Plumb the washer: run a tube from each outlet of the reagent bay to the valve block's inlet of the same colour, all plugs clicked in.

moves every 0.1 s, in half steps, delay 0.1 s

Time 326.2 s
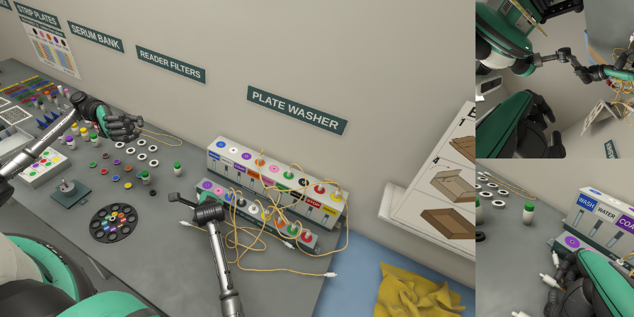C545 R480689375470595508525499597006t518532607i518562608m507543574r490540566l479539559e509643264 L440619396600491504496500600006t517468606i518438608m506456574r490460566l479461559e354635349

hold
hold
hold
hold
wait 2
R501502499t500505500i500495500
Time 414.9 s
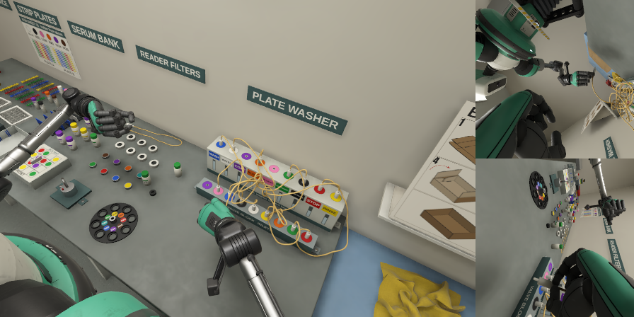C545 R502651347535573559414500551000t517538606i519552607m507545563r490543556l478542551e537611231 L432619401600491504496500600006t517468606i518438608m506456574r490460566l479461559e353633350

R571426553530496482500 L511500494e497500500
R578434563528496483500 L525500486e500504497
R582438568528498486500 L545500472e508512491
R581442572527498487500 L568498457e518518487
R571460582523498489500 L589496445e528522486
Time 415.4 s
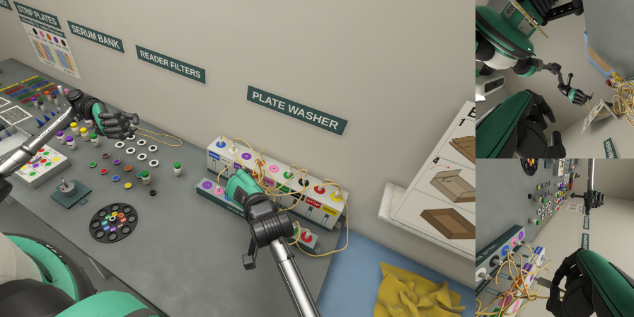C545 R520630362542548577412500548000t517538606i519552607m507545563r490543556l478542551e540606233 L438619398600491504496500600006t517468606i518438608m506456574r490460566l479461559e354634349

R561484592517498491500 L600498436e535524484
R548508604511498494500 L606498433497500500500e541522487
R540526613507498496500 L606498433e544520490
R533540609506500494500 L595498442
R529544596506500494500 L578500450
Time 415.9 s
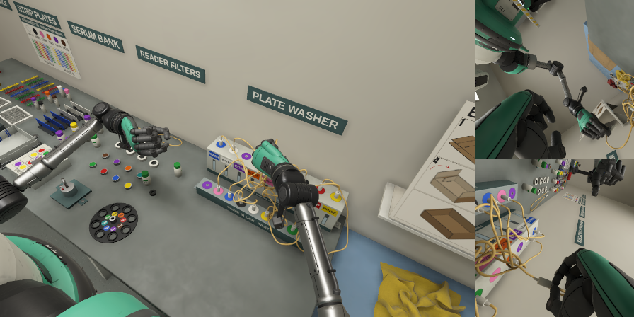C545 R536626387543535583411500546000t517538606i519552607m507545563r490543556l478542551e538613254 L464619382600492504496501600006t517468606i518438608m506456574r490460566l479461559e363640346

R523544573507500496500 L555498464
R519544552507500499500 L535498476
R513538530506500497500 L516500487
R507524516 L504500496
R503510506
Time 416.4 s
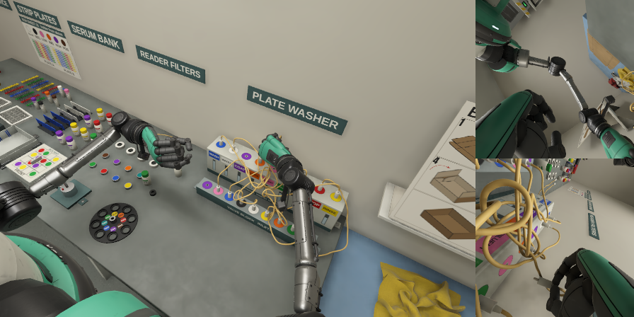C545 R542637405544529585411500546000t517539606i519552607m507545563r490543556l478542551e530621271 L477619374600491504496501600006t517468606i518438608m506456574r490460566l479461559e370642344

hold
hold
R500518489506500503500
R499534479509502506500
R497538480507502507500
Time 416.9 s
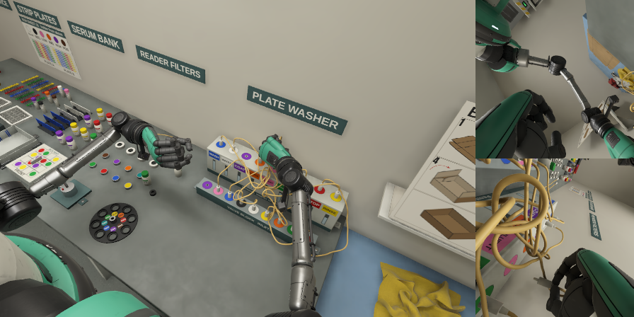C545 R542639405544527586411499545000t517539606i519552607m507545563r490543556l478542551e528623272 L477619374600491504496501600006t517468606i518438608m506456574r490460566l479461559e370642344

R499530490506500506500
R500520497
hold
hold
hold
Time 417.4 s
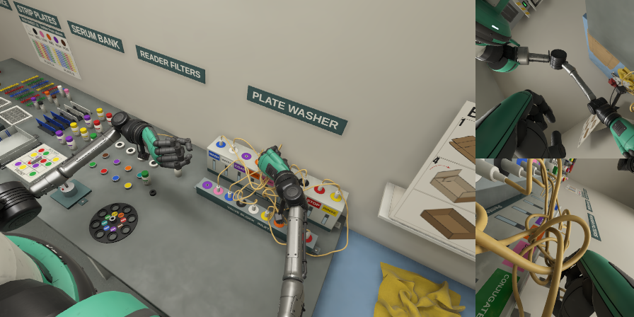C545 R542646402543526587411494546000t517539606i519552607m507545563r490543556l478542551e524629269 L477619374600491504496501600006t517468606i518438608m506456574r490460566l479461559e370642344

hold
hold
R499498499
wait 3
R501498499503500506500
R503500497506500508500
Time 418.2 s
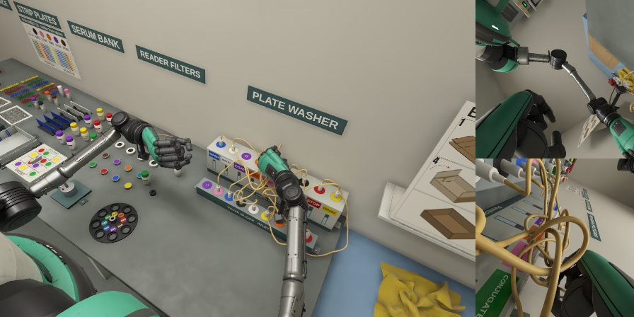C545 R542646402543526587411494546000t517539606i519552607m507545563r490543556l478542551e524629269 L477619374600491504496501600006t517468606i518438608m506456574r490460566l479461559e370642344

R503506497504500507500
R503512500
R501510501
R499510499
R500508497
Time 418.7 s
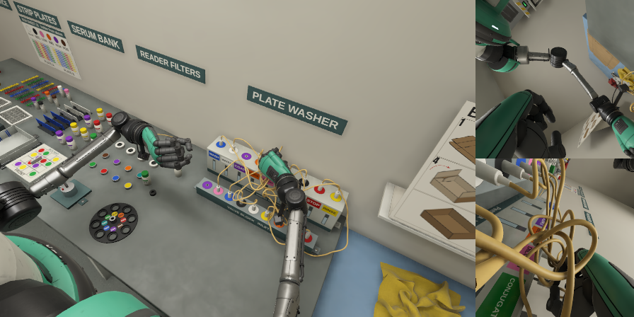C545 R542648402541525587412489545000t517539606i519552607m507545563r490543556l478542551e521632270 L477619374600491504496501600006t517468606i518438608m506456574r490460566l479461559e370642344

R500508497
R501510496
R501512493
R501514493
R500516494
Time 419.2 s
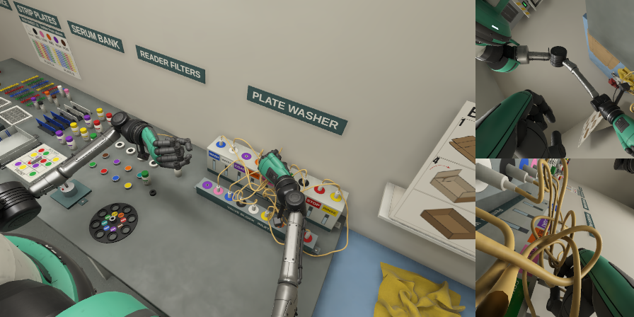C545 R542649401541525588412488545000t517539606i519552607m507545563r490543556l478542551e520632269 L477619374600491504496501600006t517468606i518438608m506456574r490460566l479461559e370642344

R500516497
hold
hold
R501520499e499500499
R504524499e497502500
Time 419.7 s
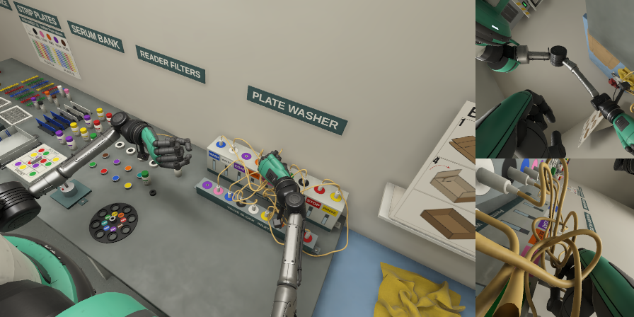C545 R542649401542525588412488545000t517539606i519552607m507545563r490543556l478542551e520633269 L477619374600491504496501600006t517468606i518438608m506456574r490460566l479461559e370642344

R504526499e493506501
R504530499e490510501
R504534499e489508503
R503538500497500500500e489508503
R503538500e490508501
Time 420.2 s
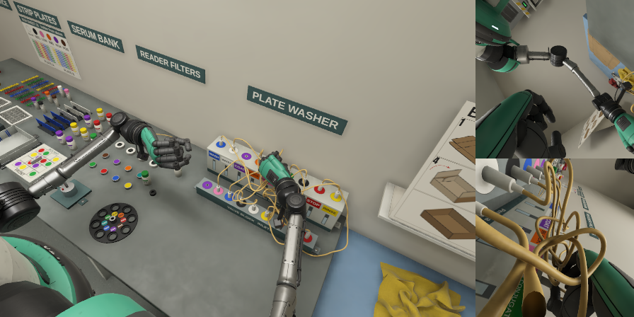C545 R543650401542524588412488545000t517539606i519552608m507545563r490543556l478542551e520633270 L476618374600491504496501600006t517468606i518438608m506456574r490460566l479461559e370642344

Re493508499
hold
hold
R500542497
R497546497
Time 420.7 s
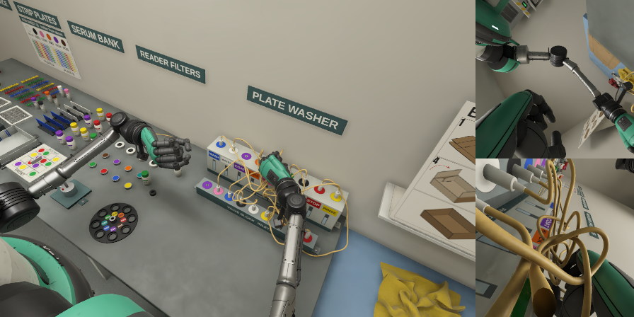C545 R543650401542524588412488545000t516539606i519553608m507545563r490543556l478542551e520633270 L476618373600491504496501600006t517468606i518438608m506456574r490460566l479461559e370642344

hold
hold
hold
R500524500
R497510500
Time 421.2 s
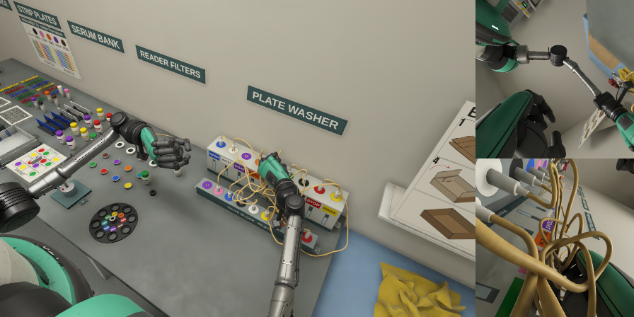C545 R542651401542523588412488545000t516540606i519553608m507545563r490543556l478542551e519633270 L476618373600491504496501600006t517468606i518438608m506456574r490460566l479461559e370642344

R497500503
R494494503
R496494501
hold
hold
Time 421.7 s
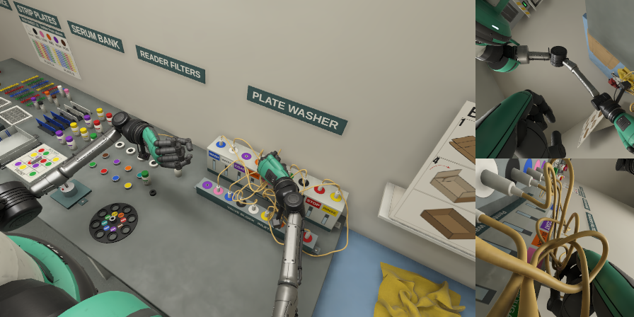C545 R542651401542525587412489546000t517539606i519552608m507545563r490543556l478542551e520632269 L477619374600492504496501600006t517468606i518438608m506456574r490460566l479461559e370642344

Rt503516490i503484489m500500501r500499500l500500501 L494504509500490506500
R497496497t502507495i501494495m499499505r500499502l500500503 L489512523499474516500
R496496496t501497499i499506499m499499509r500499505l500499505 L480522540493454530500
R496496496t501493501i499510500m500499509r500498506l501498504 L475528554489436540500
R496496496t501493501i499510500m500500505r500499504l501499503 L473530561483428542500
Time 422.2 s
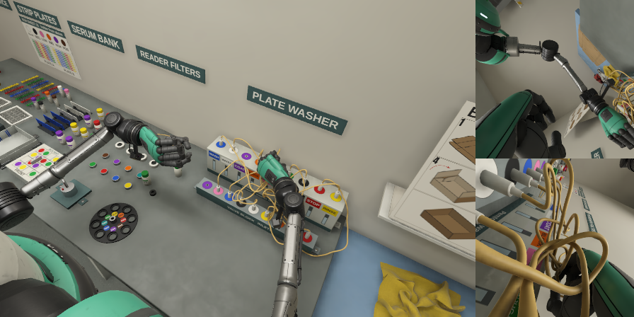C545 R541650401542525587412489545000t517537605i519555607m506544569r490542560l478541555e521633269 L475623381596508528472501596006t517468606i518438608m506456574r490460566l479461559e359641343

R497500494i499506501m500500503 L475530562478426540500
R497500492496500493500t500498500i500501500r500500502l500500502 L476530564472426537500
R494496489490500482500 L476530567466424534500e509496508
R490480479491500483500i500499500m500500501r500500502l500500502 L476532569459420527500e548520497
R486460469t500501500r500500502 L475534574455418523500e575528498
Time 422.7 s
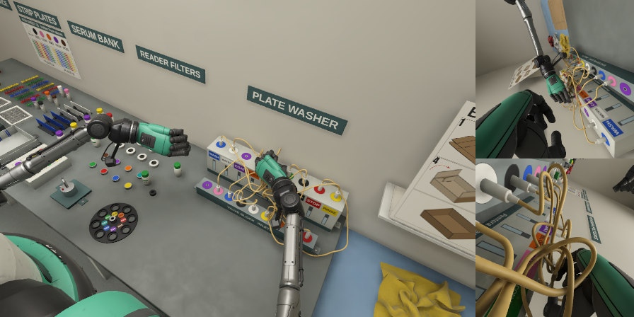C545 R540649399543525587411496546006t518531606i518563608m506544574r490541564l478540557e524630266 L467632398557544570422501563006t517468606i518438608m506456574r490460566l479461559e353636346

R476450456494500500500 L472534574451418519500e586522504
R469442444492500503500r500499501l501499501 L472534574448418513500e591512508
R456450425484498510500r500499501e541446431 L472534574446418503500
R445466405473498516500e524464425 L472536574448418496500
R454474396468506519500 L471536575449418489500
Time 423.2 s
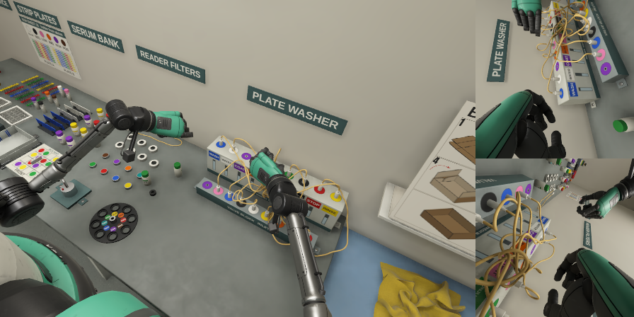C545 R533637386544531585411500546005t518532606i518562608m506543574r490540566l479539559e536618252 L457642417498579561400502494006t517468606i518438608m506456574r490460566l479461559e373640347

R477476395466516520500 L469538574450418482500
R518474405466532523500 L469542571453422473500e547480518
R561472416468548524500 L472546568457426469500e524480521
R589472422469558528500 L472556565462434465500e516486515
R602476423469562534500 L473566561466444461500e500490511
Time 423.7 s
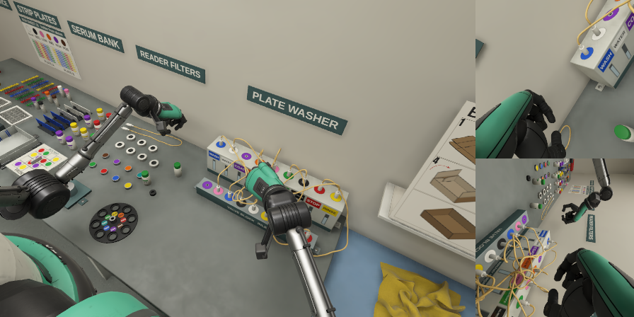C545 R533631360550560562423499564005t518532606i518562608m506543574r490540566l479539559e540606234 L448653434488598515430502429006t517468606i518438608m506456574r490460566l479461559e387636351

R604480423469564540500 L475572557473450456500e493494507
R602486426473562544500 L475576557477452455500e497500500
R583490439479550538500 L476578552481454453500e500502497
R559494457486536528500 L479574550484456453500e490500501
R532496479493520516500 L483558540490464462500
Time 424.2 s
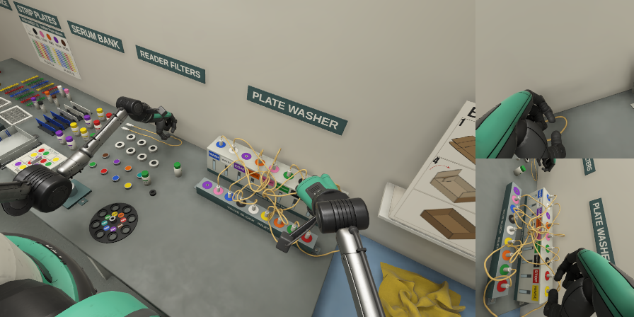C545 R557627339546587518466498594005t518532606i518562608m506543574r490540566l479539559e541594226 L443671449526596493470501405006t517468606i518438608m506456574r490460566l479461559e387635353

R511500491497508506500 L487544527493474473500
L494522514497486483500
L499508504500494494500
hold
hold
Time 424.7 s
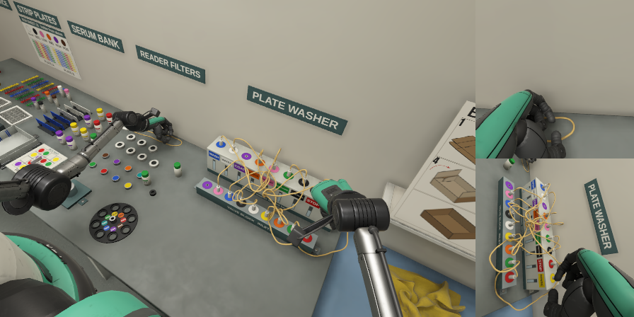C545 R561627336541591511475499597005t518532606i518562608m506543574r490540566l479539559e541593225 L440680456547588496490501400006t517468606i518438608m506456574r490460566l479461559e387634354

hold
hold
R500498500 L500502500
L499506499499496499500
L499508496499494499500
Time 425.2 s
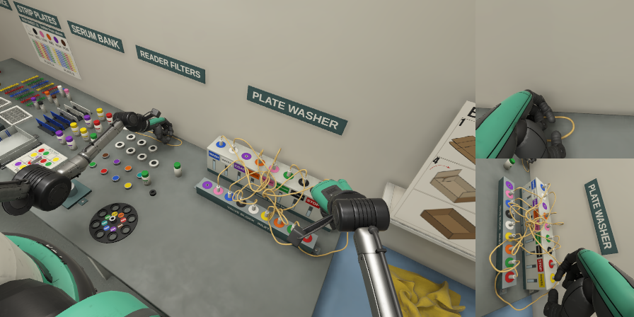C545 R561627336541591511475499597005t518532606i518562608m506543574r490540566l479539559e541593225 L441681455547588496491501400006t517468606i518438608m506456574r490460566l479461559e387634354

R500500500 L499510496500494500500
L499510496500494500500
L497510497500494500500
L497512497500494500500e493504496
L500512497500494500500e490502499
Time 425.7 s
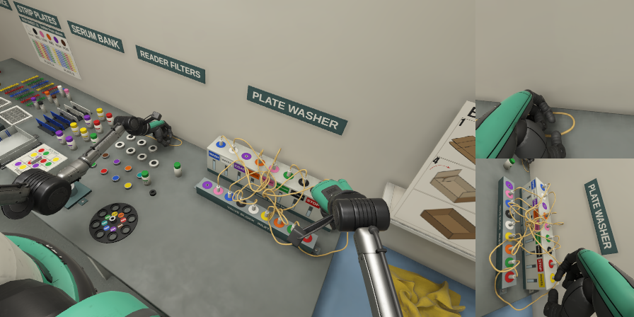C545 R561627336541591511475499597005t518532606i518562608m506543574r490540566l479539559e541593226 L440684454547588499497500400006t517468606i518438608m506456574r490460566l479461559e387636352

L499512499
L499512499
L499510499
L500510500
L500512500
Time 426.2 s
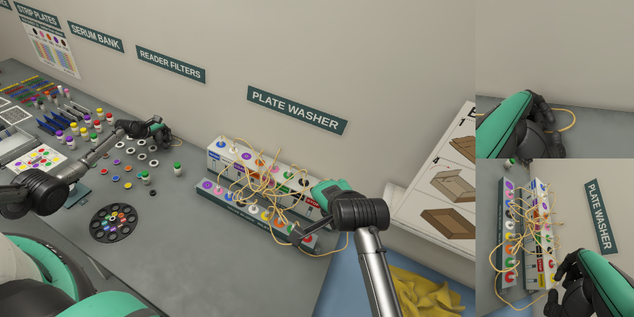C545 R561627336541591511475499597005t518532606i518562608m506543574r490540566l479539559e541593226 L440687454547588499498500400006t517468606i518438608m506456574r490460566l479461559e386636352

L500512500
L501512499
L500512500
L500510500
L499498499
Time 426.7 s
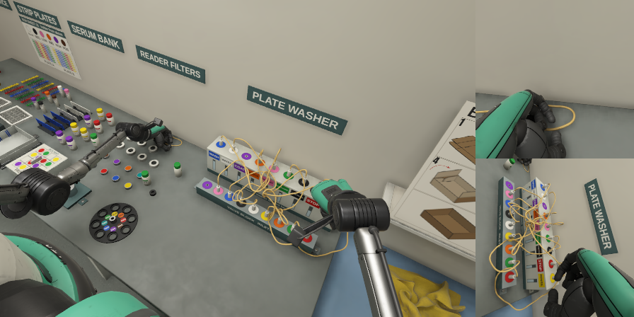C545 R561627336541591511475499597005t518532606i518562608m506543574r490540566l479539559e541593226 L440689454548588500498501400006t518468606i518438607m506456574r490460566l479461559e387636352

hold
hold
hold
L500500500
hold
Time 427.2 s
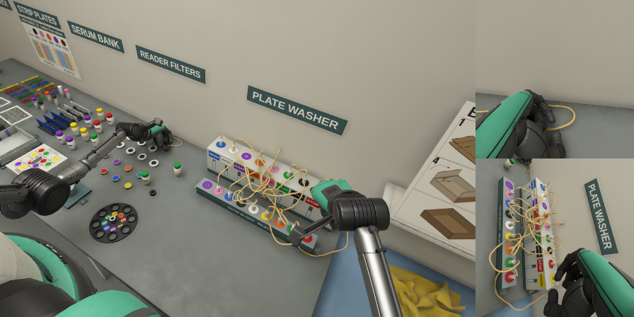C545 R561627336541591511475499597005t518532606i518562608m506543574r490540566l479539559e541593226 L440689454547588499498500400006t518468606i518438608m506456574r490460566l479461559e386636352

Lt500496500i501504500
L500502500t500495500i501505500
hold
Li500505500
Li500505500
